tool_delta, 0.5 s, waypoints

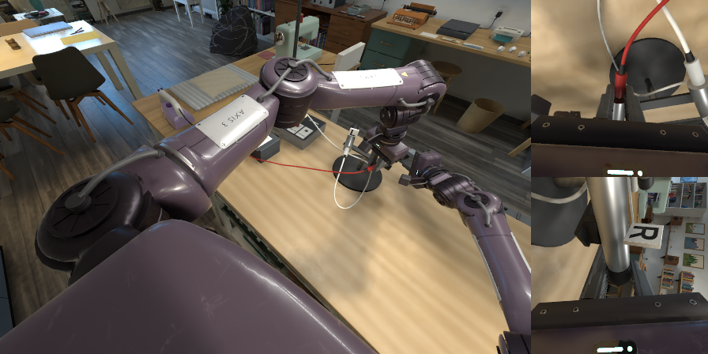R 473 496 480, -4 32 95, -14 -94 31, 31. L 351 487 426, 16 99 6, -40 1 91, 14. Base. Head 42 52. Camera 626, 0 79 61, 100 0 0

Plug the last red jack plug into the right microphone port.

R502499500500501500490 L485501503499496500486 E499500
